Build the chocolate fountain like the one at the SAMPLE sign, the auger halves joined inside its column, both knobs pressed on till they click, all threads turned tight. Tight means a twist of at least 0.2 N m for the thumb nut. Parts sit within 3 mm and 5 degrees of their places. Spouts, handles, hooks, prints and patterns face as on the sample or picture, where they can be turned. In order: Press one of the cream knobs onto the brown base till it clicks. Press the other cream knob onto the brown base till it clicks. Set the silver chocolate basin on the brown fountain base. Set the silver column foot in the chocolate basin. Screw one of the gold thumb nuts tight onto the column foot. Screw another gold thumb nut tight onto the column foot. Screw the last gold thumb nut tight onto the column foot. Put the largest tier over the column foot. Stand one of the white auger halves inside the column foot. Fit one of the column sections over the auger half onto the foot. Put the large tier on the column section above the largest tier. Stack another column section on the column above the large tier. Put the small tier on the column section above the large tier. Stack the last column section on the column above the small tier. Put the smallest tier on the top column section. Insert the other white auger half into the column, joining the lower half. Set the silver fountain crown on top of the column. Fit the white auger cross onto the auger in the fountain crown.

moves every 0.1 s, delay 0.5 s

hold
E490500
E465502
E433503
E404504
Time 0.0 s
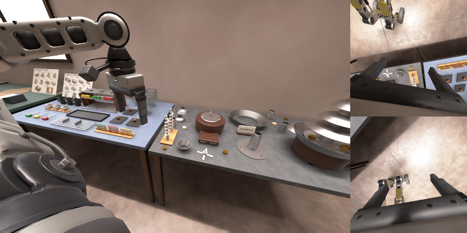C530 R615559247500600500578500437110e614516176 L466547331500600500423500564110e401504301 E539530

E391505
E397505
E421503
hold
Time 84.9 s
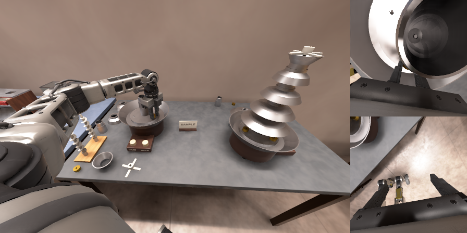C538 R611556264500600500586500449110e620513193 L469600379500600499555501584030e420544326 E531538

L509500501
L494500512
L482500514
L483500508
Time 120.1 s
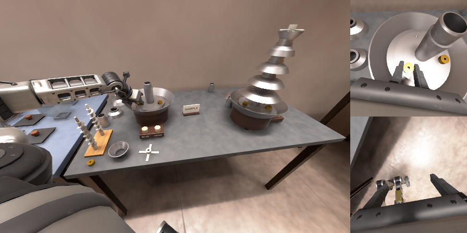C538 R611556264500600500586500448110e620513193 L451584390524577560593500463026e392533302 E531538

L500502500500517501500
L500502500500516500500
L500502500500515500510
L500502500500510501509
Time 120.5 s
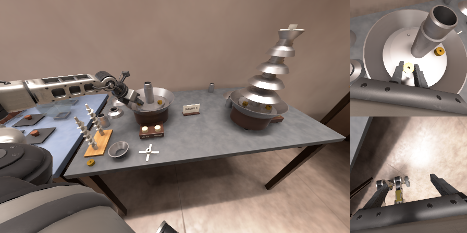C538 R611556264500600500586500448110e620513193 L452584390536577553583500444026e391533301 E531538

hold
L500499499498500503500
L499500499494499507500
L499501500491500511500
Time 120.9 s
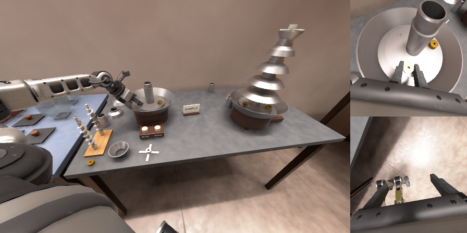C538 R611556264500600500586500448110e620513193 L452584389549577541565500424036e392534303 E531538

L500501500490500513500
L499501499489500513500e516504519
L499501499489500514500
L499501499489500514500
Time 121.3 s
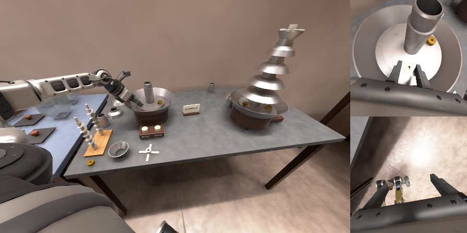C538 R611556264500600500586500448110e620513193 L452585389547580538562500422035e394535305 E531538

L499503499489500514500
L499502499489500514500
L499502499490499513500
L499502499492499511500
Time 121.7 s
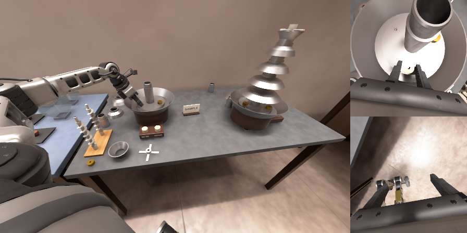C538 R611556264500600500586500449110e620513193 L451585389531592524562500422035e402537313 E531538

L499501499494500508500
L499500499497500504500
L500500500499500501500
hold
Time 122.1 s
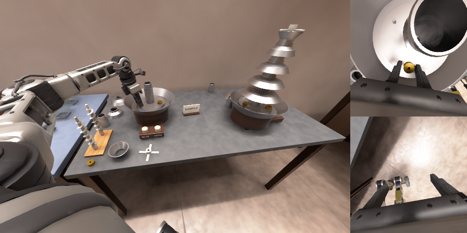C538 R611556264500600500586500449110e620513193 L451586388510599508562500422035e412538322 E531538

hold
hold
hold
L500500500500500500494
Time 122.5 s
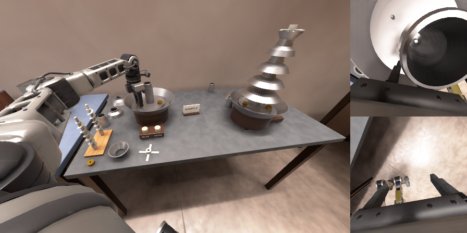C538 R611556264500600500586500449110e620513193 L451586388500600500563500422035e416538325 E531538

hold
L498500502
L496500504
L492500500
L488500496
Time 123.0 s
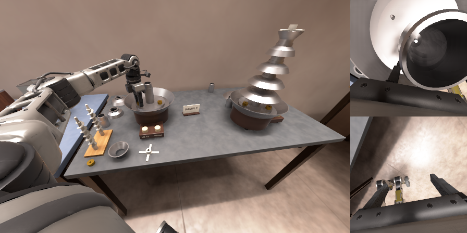C538 R611556264500600500586500448110e620513193 L451586388500600500563500422029e417538325 E531538

L492500492
L502500493
L514500502
L520500512
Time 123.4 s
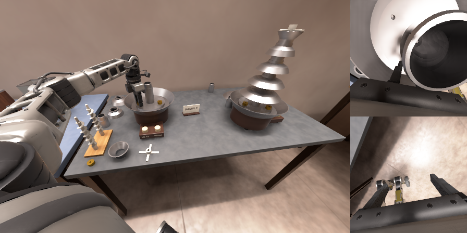C538 R611556264500600500586500448110e620513193 L450586388501600500562499422030e416538325 E531538

L514500514
L501500509
L486500498
L480500488
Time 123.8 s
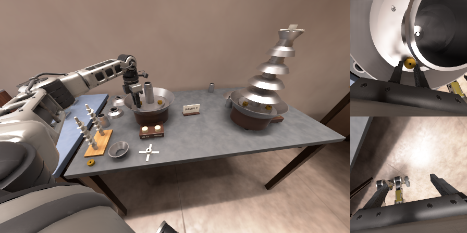C538 R611556264500600500586500448110e620513193 L450586387500600500563500423029e415538324 E531538

L486500486
L499500491
L514500502
L520499512
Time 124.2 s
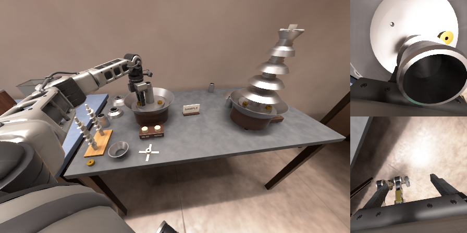C538 R611556264500600500586500448110e620513193 L453586390501600500562500422029e418539326 E531538

L514499514
L500499509
L486500498
L480500488
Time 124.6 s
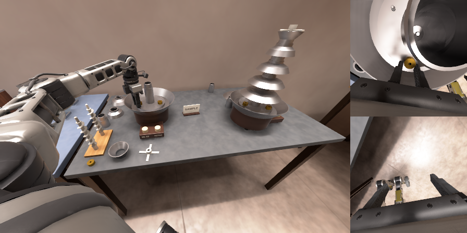C538 R611556264500600500586500448110e620513193 L449586386500600501563500423029e415539324 E531538

L486500487
L499500491500500501500
L513501502
L519500512
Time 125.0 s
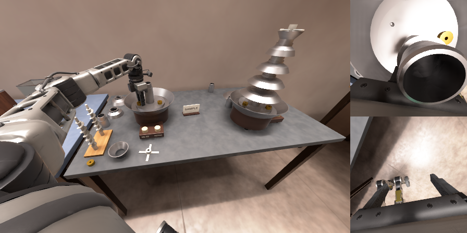C538 R611556264500600500586500449110e620513193 L451586390501600500562499422029e418539326 E531538

L513500514
L501500509
L487500498
L481500488
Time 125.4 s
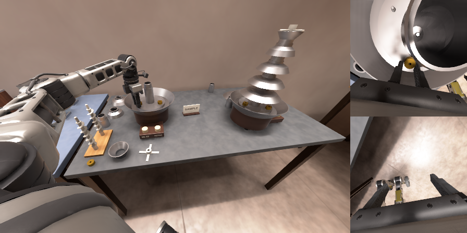C538 R611556264500600500586500448110e620513193 L449586386500600500563500422029e415539324 E531538

L486500486
L498500491
L513500502
L519500512e519497511
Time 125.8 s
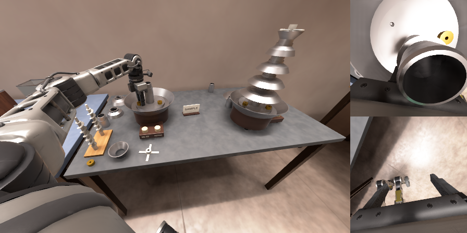C538 R611556264500600500586500448110e620513193 L452586390500600500562500422029e419539326 E531538

L514500514
L501500509
L486500498
L480500488
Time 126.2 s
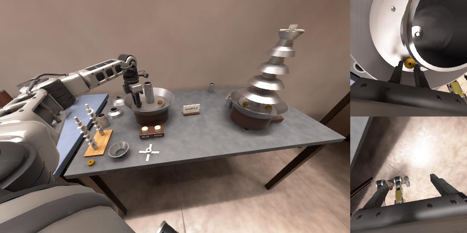C538 R611556264500600500586500448110e620513193 L449586386500600500563500422029e415539324 E531538

L486500486
L498500491
L513500502
L519500512
